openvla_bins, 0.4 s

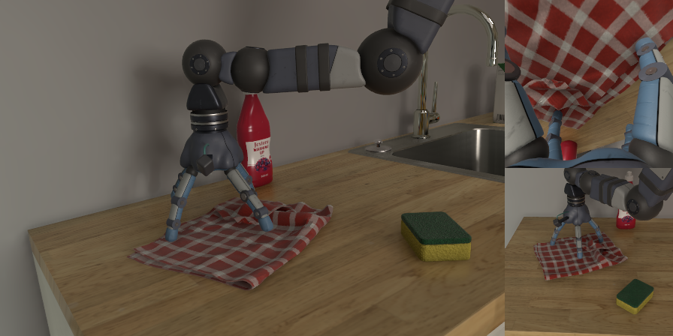R -60 83 720, 4 96 26, -70 -16 69, 150, tips 0 -116 126, 90 0 145, 0 114 129, -86 0 146. Base. Camera 276, -7 -96 -26

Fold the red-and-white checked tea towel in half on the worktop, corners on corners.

128 125 127 130 126 136 255 128 128 128 128 128 128 128 128 128 128 128 128 128 128 128
